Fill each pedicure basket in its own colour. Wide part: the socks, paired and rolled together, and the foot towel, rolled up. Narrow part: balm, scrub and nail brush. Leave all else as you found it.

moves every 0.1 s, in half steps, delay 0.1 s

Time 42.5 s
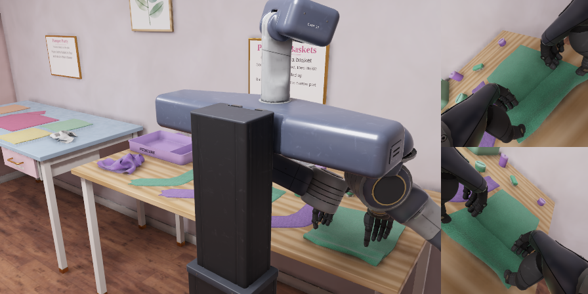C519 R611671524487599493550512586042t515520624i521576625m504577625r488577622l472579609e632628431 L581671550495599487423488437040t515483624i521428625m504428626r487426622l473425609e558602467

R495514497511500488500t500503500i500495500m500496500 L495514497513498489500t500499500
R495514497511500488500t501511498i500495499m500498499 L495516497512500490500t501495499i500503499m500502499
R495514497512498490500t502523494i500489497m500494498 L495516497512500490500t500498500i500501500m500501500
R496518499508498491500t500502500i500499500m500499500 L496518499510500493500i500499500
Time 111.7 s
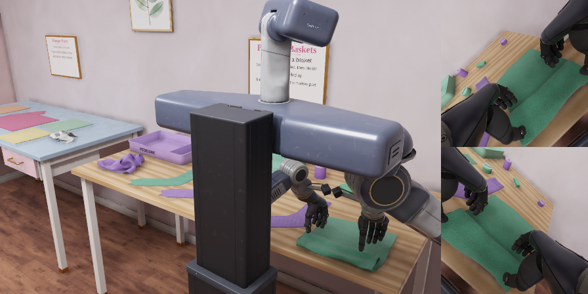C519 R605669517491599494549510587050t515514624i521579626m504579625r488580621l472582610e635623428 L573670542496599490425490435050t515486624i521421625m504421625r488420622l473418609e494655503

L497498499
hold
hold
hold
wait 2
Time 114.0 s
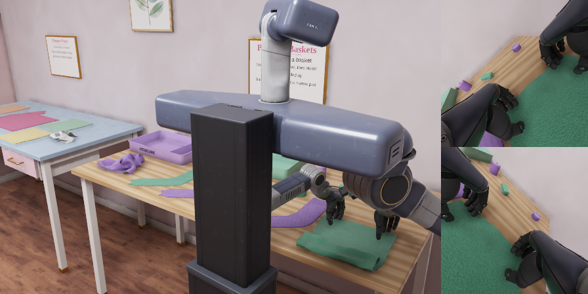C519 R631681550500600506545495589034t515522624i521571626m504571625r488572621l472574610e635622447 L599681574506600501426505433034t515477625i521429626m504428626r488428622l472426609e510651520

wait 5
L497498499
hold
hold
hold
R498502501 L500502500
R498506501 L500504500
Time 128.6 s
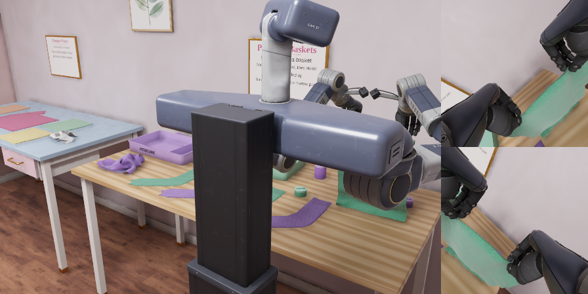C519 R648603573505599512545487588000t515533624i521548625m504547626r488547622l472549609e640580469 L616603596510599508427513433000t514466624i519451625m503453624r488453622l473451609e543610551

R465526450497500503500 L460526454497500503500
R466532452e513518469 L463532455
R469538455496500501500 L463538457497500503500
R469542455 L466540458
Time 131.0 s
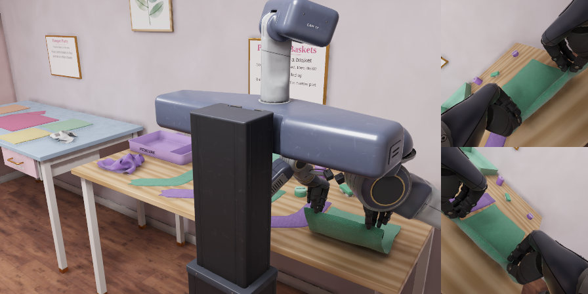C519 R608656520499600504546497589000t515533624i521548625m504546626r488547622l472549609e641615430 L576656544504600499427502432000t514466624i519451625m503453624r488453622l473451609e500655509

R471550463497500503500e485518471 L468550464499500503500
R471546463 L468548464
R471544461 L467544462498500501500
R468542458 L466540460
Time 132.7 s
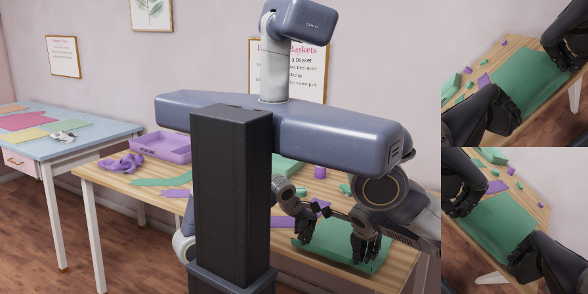C519 R596674504496600500546502589000t515533624i521548625m504546625r488547622l472549609e633623417 L564673528500600495427497432000t514466624i519452625m503453624r488453622l473451609e476651488

R511490515490498507500 L512494519490500507500
R511494515490498507500 L510496518490500507500
R509498514490500507500 L509498514490502509500
R509500514490500507500t503523492e512488525 L506500513490502509500
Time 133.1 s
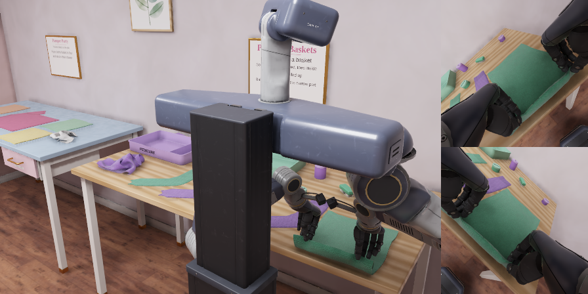C519 R599672507490599492545512589000t515533624i521548625m504546625r488547622l472549609e635622421 L567672532495599488427488433000t514466624i519452625m503453624r488453622l473451609e484654494

R511500513490500507500 L507502515490500507500
R511500513490500507500 L509504514490500507500
R511502513490500507500 L509504514490500507500
R511504513490500507500 L509504514490500507500
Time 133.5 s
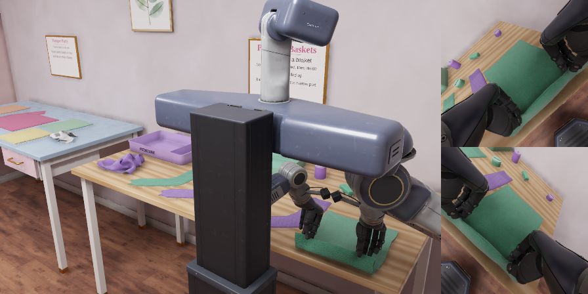C519 R601673510484598484544521587000t515533624i521548625m504546625r488547622l472549609e637620426 L569673535489598481428479434000t514466624i519452625m503453624r488453622l473451609e491655501

R511508515490500507500 L510508518490500507500
R514512517490500507500 L512512519492500507500
R514516519492500507500 L512516519492500507500
R514516519492500507500 L512518519490500507500
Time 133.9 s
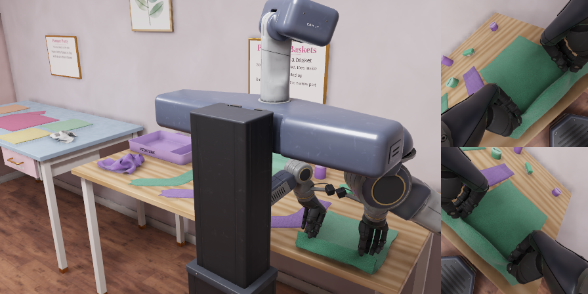C519 R603674514479595477543530585000t515533624i521548625m504546625r488547622l472549609e638619431 L571674538484595474429471436000t514466624i519452625m503453624r488453622l473451609e497655507

R512518517491500505500 L510518518492500507500
R511518513493500504500 L507518515495500506500
R507516508 L505516509497500503500
R504512505499500503500 L502512506496500501500
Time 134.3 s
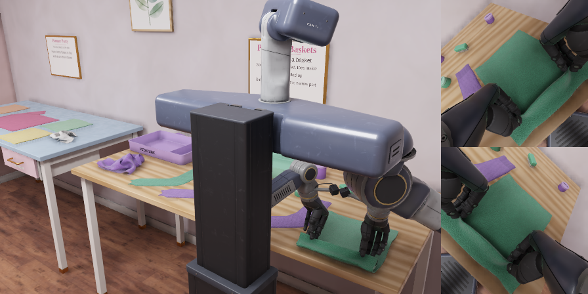C519 R606678517475593472542537583000t515533624i521548625m504546625r488547622l472549609e638619436 L574678541480593469431464438000t514466624i519452625m503453624r488453622l473451609e502654511

R503508501 L499508504
R500502500
hold
L497500499
Ri498487494 Lm501504498
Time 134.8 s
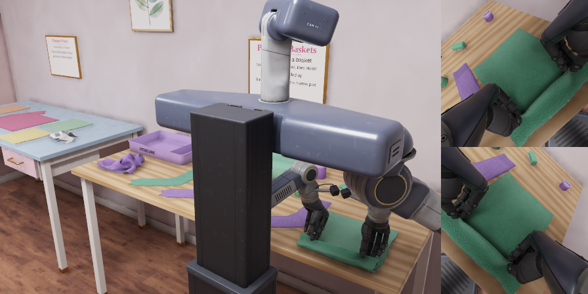C519 R606679518474592471541537583000t515533624i521548625m504546625r488547622l472549609e638619437 L574679542479592468431463438000t514466624i519452625m503453624r488453622l473451609e502654512

R500498500t502516494i499494497m500501498r499506501l499505501 L500496500t502485495i501506497m501498500r499495500l498495501
R501496502t500502499i499511502m499515502r499514501l498513501 L501494502t501499499i502490501m500487501r499487500l498486501
R501496502t499493500i499521502m500519501r500517500l499519501 L500496500502498499500t501508500i502480500m500480501r499479500l499479501
Rt500489501i499519501m500522501r500518500l500515500 L497498499t500511501i501481501m500482501r500483500l501482500
Rt500489501i499516499m500512499r501511499 L497498499500500500500t500511501i500485500m500488501r501489500l501490499
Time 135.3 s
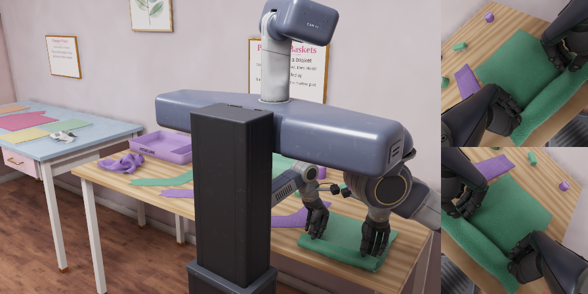C519 R606679518474592471541537583003t515535623i522553626m504554626r487556622l471557610e638619437 L575679542479592468431463438003t515465623i521447625m504447624r487445622l471443610e503654512

Rt500495501i499506499l501506499 Lt500505501i500495500l501496499
Rt500499500i499501499 L499500498m500498500
Rl501503500
Ri500499500
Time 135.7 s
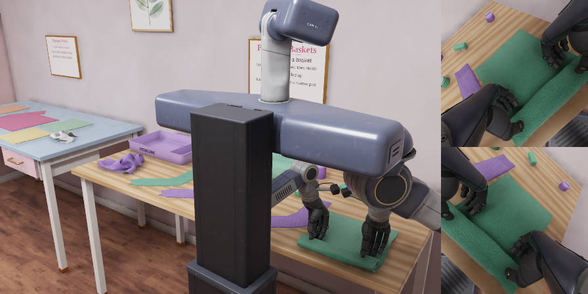C519 R607679518474592471541537583031t515524625i521570626m504570625r488569621l472571609e638619437 L575678542480592468431463437031t515476625i521430625m504431625r488430622l472428609e503654512

hold
hold
R498490501503500497500t500491500i500508500m500508500r500509500l500508500 L498490501503500497500t500507500i500493500m500492500r500492500l500492500
R501482502506500494500t500487500i500513500m500513500r500513500l501510500e507490496 L499482503506500494500t500513500i500487500m500487500r500488500l501488500
R500474500510500493500r500512500 L498476501510500493500r500488500l500489500
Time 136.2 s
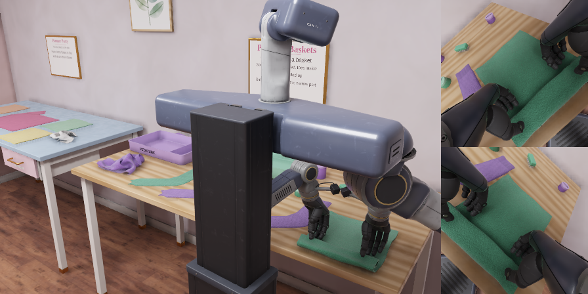C519 R607678518476593473542535584037t515521624i521573626m504573625r488574622l472576610e638619437 L575677542481593469431465437037t515479625i521427625m504427625r488427622l472424610e502654512

R497472497513500489500l500506500 L497474497512500490500
R491478492513500489500 L493478492513500489500
R488486487513500489500 L490484488513500489500
R487488485513500489500 L488488487513500489500
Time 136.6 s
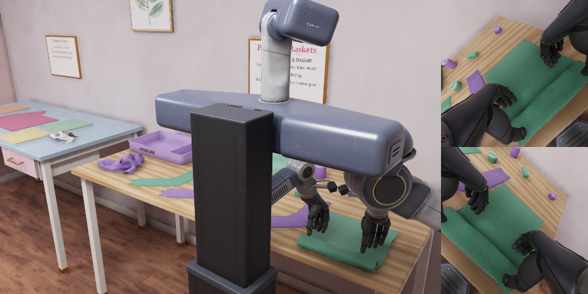C519 R606673518482597482544524586056t515512624i521582626m504583625r488583621l473584610e639618433 L574673542488597478429476434056t515489625i521418625m504418625r488417622l472416610e500654509

R489488487513500489500 L488490487513500489500
R490490488512500490500 L489490487512500490500
R490492488510500493500 L493490490510500493500
R491492492509500495500 L494494494507500496500
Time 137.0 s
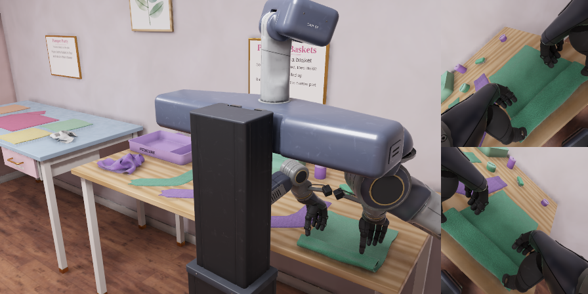C519 R604671515490599491545512588056t515511624i521582626m504583625r488583621l472584610e638619428 L572671540495599487427488433056t515489625i521418625m504418625r488417622l472416610e494655503

R494494495505500496500 L494496494505502496500
hold
hold
hold
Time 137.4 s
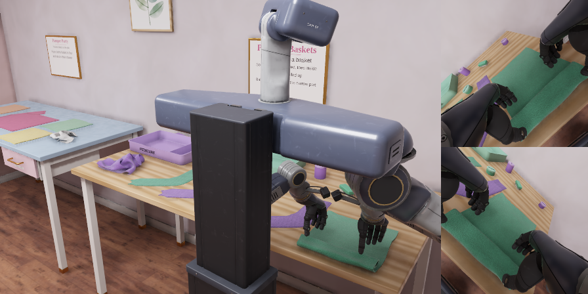C519 R604670515492600495546508589056t515511624i521582626m504583625r488583621l472584610e637620426 L572670539497600491426492433056t515489625i521418625m504418625r488417622l472416610e491655500

R496500495503500497500t500509500i500492500m500491500r500492500l500493500e503496495 L497500497501500497500t500490500i500508500m500508500r500508500l500507500
R495504491506500494500t500513500i500488500m500488500r500488500l500490500 L494502494505498496500t500486500i500512500m500512500r500512500l500511500
R493506490510500493500t500512500i500488500m500488500r500488500l500490499 L491506490510498493500t500486500i500512500m500512500r500512500
R490506488512500492500t499500500i500499500m500499500r500494500l500494499 L489508487512500490500t500498499i500501500m500501500r500506500l500506500
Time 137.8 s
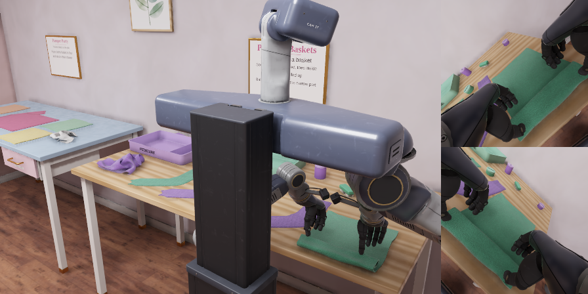C519 R604671514495600498546504589038t515520624i521574626m504574625r488574622l472577610e637620425 L571670538499600493427495432038t515479625i521426625m504427625r488426622l472424610e489655499

R489506487512500490500t500505499i500497499m500498499r500495500l500494500 L489508485513500489500t501491498i500505499m500502499r500505500l500505500
R488508487512500490500t500501500i500496500m500496500l500497500 L488508487513500489500t500498499i500502500m500501500
R488510487513500489500t500503500l500497500 L488508489513500489500t501489498i499507499m500505499
R489508487513500489500t500502500 L488508489513500489500t501485496i499509498m500505499
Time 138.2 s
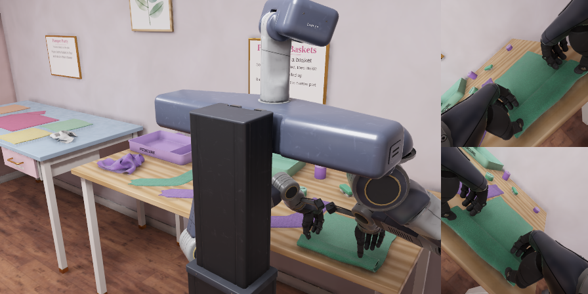C519 R602672512501600507546493589030t515524624i521569625m504569625r488568622l472570609e634623420 L570672536507600503427507432027t516472624i521431625m504430625r488432622l472430610e480653491

R489508487512500490500t500506499i500497499m500499499 L489508487514500491500t500502500i499500500m500499500
R489508487512500490500t501515497i500493498m500497499 L489510487512500490500t500498500i500502500m500501500e465482463
R490512488513500489500t500501500i500499500m500499500 L490514488512500490500t499510503i501496501m500500501
R490516488512500492500t500504499i500497500m500498500 L490518488512498490500i501499501
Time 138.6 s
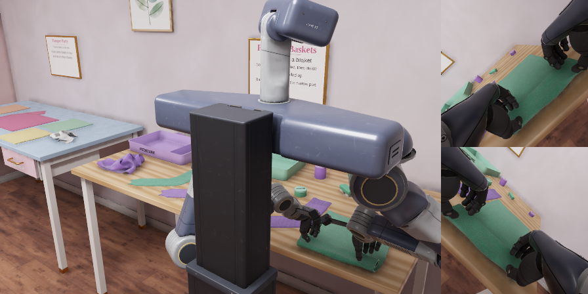C519 R600674509509598517545481587016t516533623i521563624m504566625r488567622l472569609e631625414 L568674534514598512428519433019t516467623i520435625m504432624r488433622l472430610e472649483

R491524492508500493500t499493502i500504501m500501501 L493524492510500493500
R495528497505500496500 L497528497
R498526501503500497500 L498524501503500497500
R500518500m500501500 L498518501
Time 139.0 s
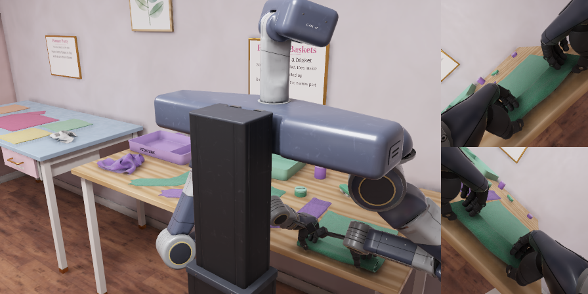C519 R599680508513596523544474586023t515528624i521566625m504566626r488567622l472569609e628627411 L567680533518597518429526435025t515473624i521433626m504433625r488433622l472430610e466646478

R499510498502500499500 L497510499502500499500
hold
hold
hold
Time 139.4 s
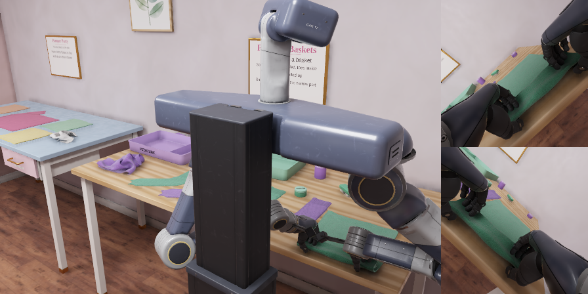C519 R599682508514596524544473586024t515527624i521567625m504567625r488567622l472569609e627628410 L567681533519596519429527435025t515473624i521433626m504433625r488433622l472430610e466645477

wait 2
R498500501 L500502500
hold
L500504500
R500502500 L498504501
hold
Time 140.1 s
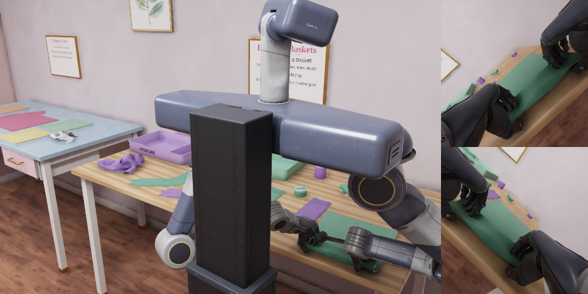C519 R599682508514596524543473586024t515527624i521567625m504567625r488567622l472569609e627628411 L568682533519596519429527435025t515473624i521434626m504433625r488433622l472430610e466645477

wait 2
Rt500505500i500495500m500495500r500495500l500495500 Lt500495500i500506500m500505500r500506500l500506500
hold
Rt500505500i500495500m500495500r500495500l500495500 Li500506500r500506500l501506500
Rt500505500i500495500m500494500r500495500l500495500 Lt500496500i500507499m500505500r500506499l501507499
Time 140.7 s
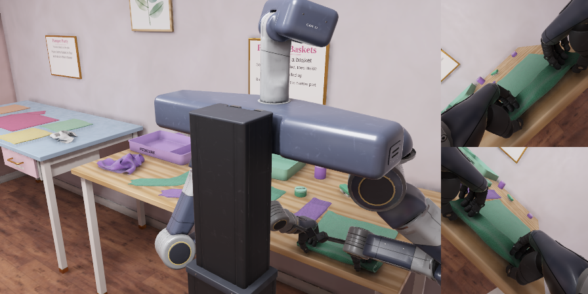C519 R599682508514596524544473586018t515530624i521564625m504564626r488564622l472566609e627628411 L567682533519596519429527435018t515469624i521437626m504436625r488437622l472435610e466645477

Rt500504500i500495500r500495500l500495500 Lt499496500i500507499m500505500r500506499l500506500
Rt500504500i500494500m500494500r500495500l500495500 L497502499i500507499m500505500r500506500l500506500
Rt500505500i500494500m500494500r500495500l500495500 Lt500496500i500506500m500505500r500505500l500505500
Rt500505500i500493500m500493500r500495500l500495500 Lt500495500i499506500m500505500r500505500l500506500
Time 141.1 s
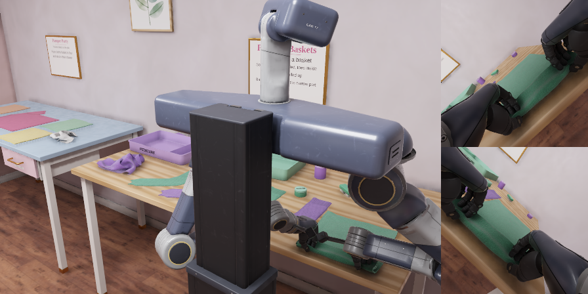C519 R600682509514596524543472586009t515535625i521559626m504559626r488558622l472560609e627628411 L568682533519596519429527435010t515466625i522442626m504441625r488443622l472442610e466645477

R497502499t500505500i500493499m500493499r500495500l500495500 Lt500494500i499507500m500506500r500506500l500506500
Rt500506499i500492498m500492498r500494500l501495500 Lt500493499i500509498m500506499r500506500l500506500
Rt500508499i500491498m501497498r500494500l501495500 Lt500496499i500505499m500507499r500506500
Rt501508498i499494498m501495498r500494500l500495500 Lm501507499
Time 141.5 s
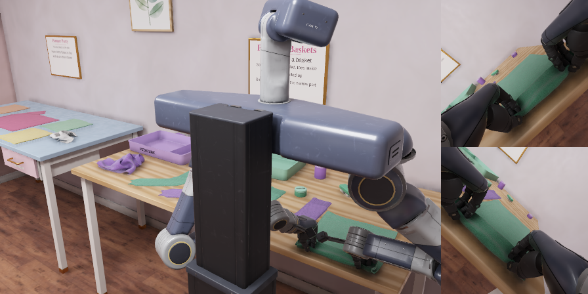C519 R599682509514596524543472586003t515537625i521555626m503555627r488553622l472554609e627628411 L568682533519596520429527435006t515465626i521445627m503444626r487449622l472449610e466645477

R497502499t501517494i499490496m501493497 Lt500493498i499506498m501502499r500503499
Rt502526489i498485494m500491496l500498500 L497504499t501483495i499510496m501504497
Rt503527489i498484494m500491496 Lt502475491i499514494m500506496
Rr500499499 Lt502470488i498517493m500507496
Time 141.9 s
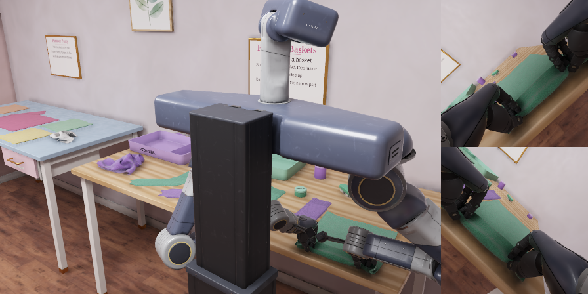C519 R599681509514596524543472586000t515538625i522554626m504553626r487548622l472549609e627628411 L568682533519596520429527435004t515465626i521446627m504446626r487453622l472451609e466645477

L497502499
Ri499484493
Rt504527489m502492496 Lt503473489
L496504501
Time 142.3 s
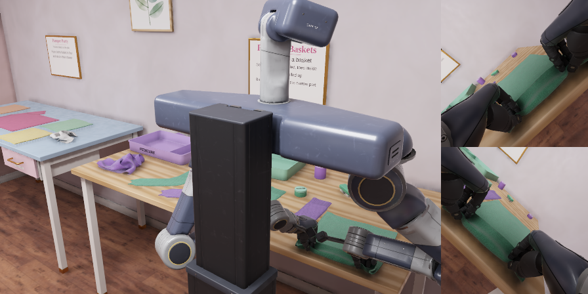C519 R599681509514596524543472586000t514539625i521554627m503552626r487547622l472549609e627628411 L568682533519596519429527435001t515463625i520446626m504448625r487453622l472451609e466645477

R499502498
hold
hold
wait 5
R501498502496500501500 L496498501497500503500
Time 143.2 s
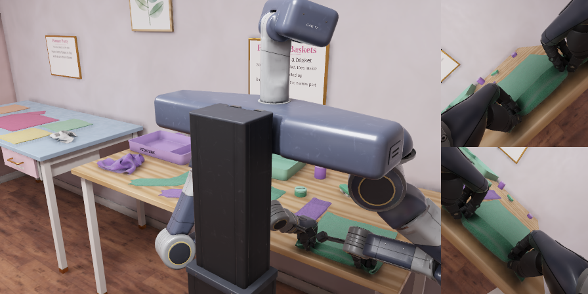C519 R599681508514596524543472586000t515539625i522554626m505552626r487547622l472549609e627628411 L568682533519596519429527435001t515463625i520446627m504448625r487453622l472451609e466645477

R501494504493500504500 L499494503495500504500
R504488505492500507500 L500488506492498507500
R504482505490500507500 L501482508490498509500
R504480505488500508500 L502480508488500510500
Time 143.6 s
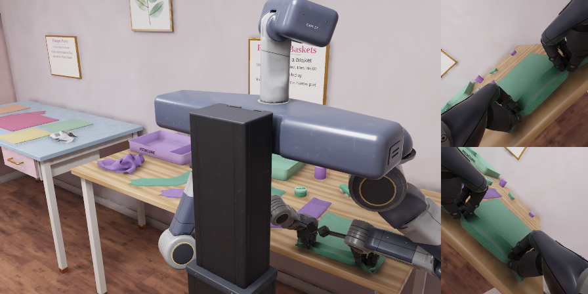C519 R600680509510598519544478587000t515539625i522554626m505552626r487547622l472549609e628627412 L568680533515598515429521433000t514462625i519446627m504448625r487453622l472451609e468647479

R504480505488500508500 L502480506488500508500
R504482507488500510500 L502480506488500508500
R504482507488500510500 L502482508488500510500
R505486509490500507500 L505486509488500510500
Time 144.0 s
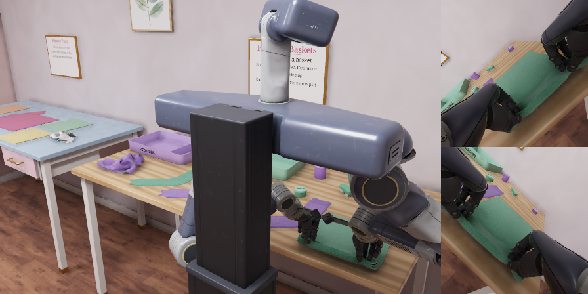C519 R601676510503599510545490588000t515539625i522554626m505552626r487547622l472549609e631625416 L568676534509599506427510432000t514462625i519446627m504448625r487453622l472451609e474650485

R506488511490500507500 L507488510488500508500
R508490512488500508500 L508490512488502508500
R508490512488500508500 L508492512488500508500
R510492512488500508500 L508492512488500510500
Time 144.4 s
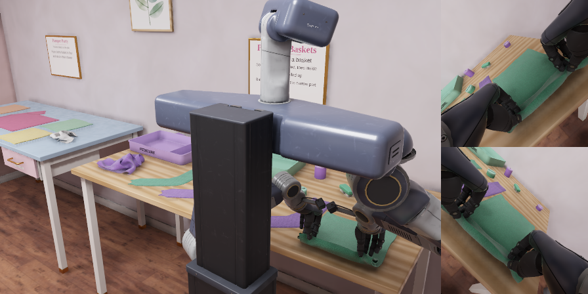C519 R602674512497600501546500589000t515539625i522554626m505552626r487547622l472549609e634624421 L570674537502600497427500432000t514463625i519446626m504448624r487453622l472451609e482654492

R508492512488500510500 L508490512488500510500
R508492512488500510500 L508492512488500508500
R508492512488500508500 L508494512488500508500
R511496513490500507500 L509496514488500510500
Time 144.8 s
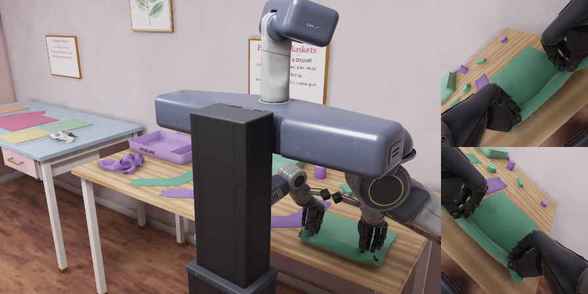C519 R604672515490599492545512588000t515539625i522554626m505552626r487547622l472549609e636621426 L572672539495599488427488432000t514463625i519446626m504448624r487453622l472451609e491655500

R511500515490500507500 L509500516488500510500
R511502515488500510500 L511504515490500507500
R511504515488500510500e509484529 L512504517490500507500
R511504515488500508500 L512504517488500508500
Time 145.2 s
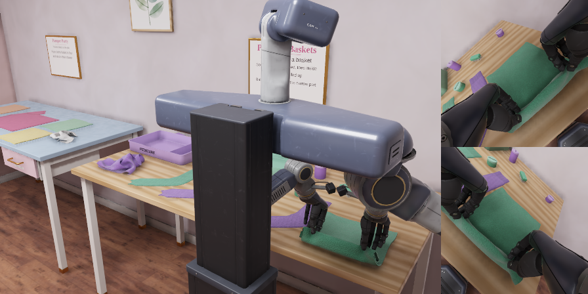C519 R606672518483597483544523587000t515539625i522554626m505552626r487547622l472549609e638619432 L574672542489597480428478434000t514463625i519446626m504448624r487453622l472451609e498655508

R512504517488500508500 L512504517488500508500
R512508517488500510500 L512508517488500510500
R514512517490500507500 L512510517488500510500
R514516517492500507500i498484494 L512514517490500507500
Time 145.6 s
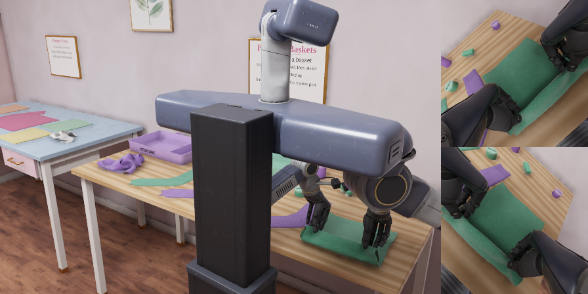C519 R609674522477594475542533584000t515539625i522553626m505552626r487547622l472549609e639617438 L577674546482594471430467436000t514463625i519446626m504448624r487453622l472451609e504653515

R511518515492500507500 L511518515493500504500
R508516512493500504500 L508516512495500504500
R507510508497500503500 L505512509497500503500
R503504503 L501506504498500501500
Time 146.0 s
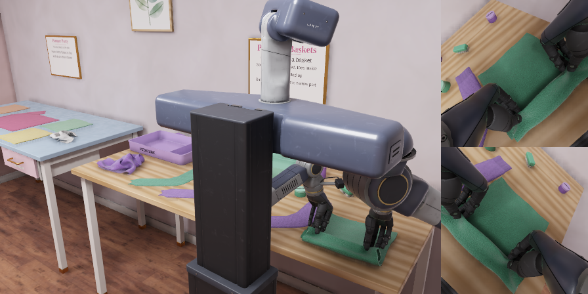C519 R611677525473591469540540582000t515538625i521553626m505552626r487547622l472549609e639617443 L579677549478591465432460438000t515463625i519446626m504449624r487453622l472451609e508652519

hold
hold
hold
R500496500499502498500t503527489 L500494500m501505498
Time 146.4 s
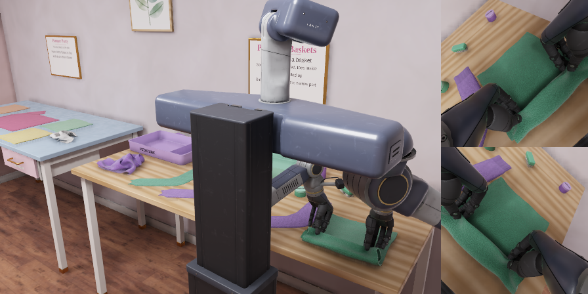C519 R612678525472591469540540582000t515538625i521553626m505552626r487547622l472549609e638617443 L580678549478591465432460439000t515463625i519446626m504449624r487453622l472451609e509651520

R500494500t502518493i499492496m500498498r500505501l499505501 L501490502t502482493i501509496m501499499r500494501l499495501
R500494500t501500497i500506499m499509499r500511500l498513501 L501492502t501500498i502492501m500490501r500490500l499488501
Rt500487499i500515499m499515500r500521501l499520501 Lt500511499i501486499m500487500r500481501l500481500
Rt500484499i500515499m500514499r500516500l500515500 Lt500515500i500486499m500485501r500482500l500485500
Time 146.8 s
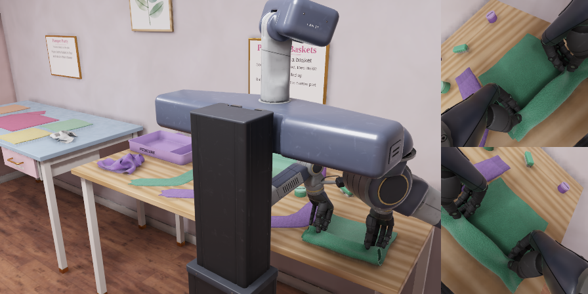C519 R612677525473591469541540582002t515539624i521556626m504556625r487554622l471557610e639617444 L580677550478591465432460439004t515462624i521443627m504443625r487446622l471444610e509651520

Rt500485500i500513499m500512500r501509499l501508499 Li500489498l501489499
Rt500494500i500505500m500505500r500505499l502505499 Lt500506500i500495499l501494499
Rl501504499 Li500499500
hold
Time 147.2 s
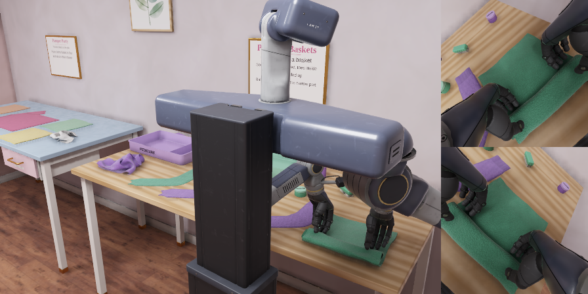C519 R612677525473591469541540582031t515524624i521570625m504570625r488568621l472570609e639617444 L580677550478591465432460439031t515476624i521430625m504430625r487431622l472429609e509651520

Ri500499500
hold
hold
R497492499503500497500t500499500i500501500m500501500r500501500l500501500 L499492498503500497500t500501500i500499500m500499500r500499500l500499500
R497486499507500496500 L499486498507502496500
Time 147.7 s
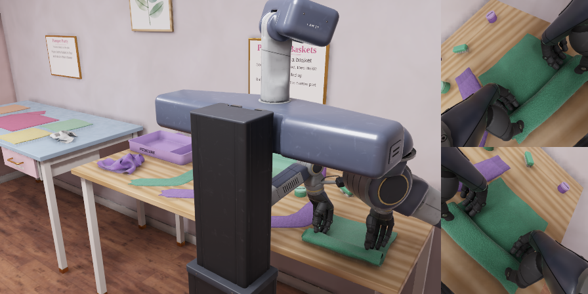C519 R612677525473591469541540582031t515524624i521569625m504570625r487570621l472572609e639617444 L580677550478591465432460439030t515476624i521431625m504430625r487431622l473428609e509651520

R499480498510500493500 L497482499510502493500
R497478497512500492500 L497480497512500490500
R494482494513500489500e505496482 L496482493513500489500
R491488490513500489500 L493486490513500489500
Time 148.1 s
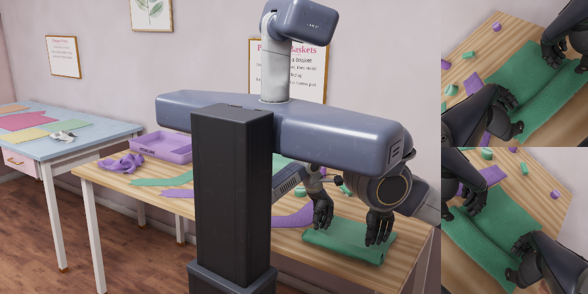C519 R612673525478595477543531585032t515523624i521570625m504571625r487571621l472573609e639616441 L580673550484595473429469436032t515476624i521430625m504429625r487430622l472427609e508652518

R490490488513500489500 L490490488513500489500
R488492487513500489500 L488492487513500489500
R489492487513500489500 L487494485513500489500
R487494485512498490500 L489494485513500489500
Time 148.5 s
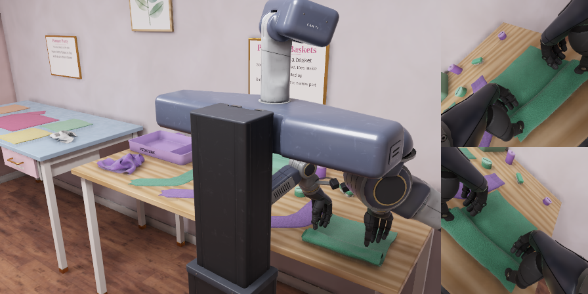C519 R610671523486598487545518587032t515523624i521571625m504571625r487571621l472573609e639617435 L579671547491598483427482434032t515476624i521430625m504429625r487430622l472427609e502654513

R487494485512498490500 L489494485514500491500
R489494487513500489500 L488494487512500492500
R490494488512500492500 L490494488510500491500
R489494491510500493500 L491494490510500491500
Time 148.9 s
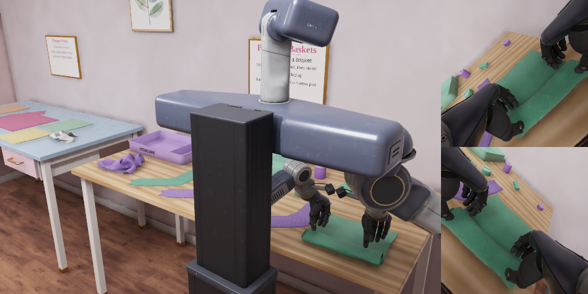C519 R609670521493600497546506589032t515523624i521571625m504571625r487571621l472573609e638620430 L577670545498600492427493432032t515476624i521430625m504429625r487430622l472427609e496655506

R491496492506500494500 L491496492508500493500
R494498494505500496500e499498492 L494498494505500496500
R497498497
hold
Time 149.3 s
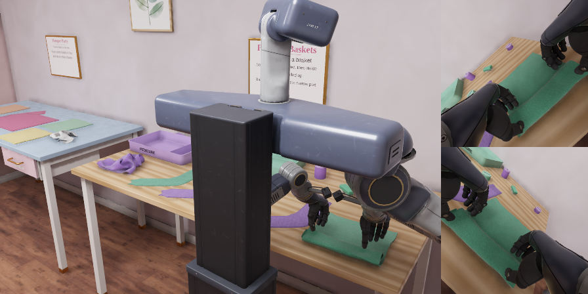C519 R607669520497600502546500589032t515523624i521571625m504571625r487571621l472573609e637621426 L576669544502600497426500432032t515476624i521430625m504429625r487430622l472427609e492655501

hold
hold
R497500497503500497500t500502500i500498500m500498500r500498500l500498500 L495500497503500497500r500501500l500502500
R496504495505500494500t501505500i500497500m500499500 L494502495507500496500t500495499i500503499m500502499
R493506492508500493500t500502500i500498500m500498500 L493506492510500493500t500498500i500502500m500502500
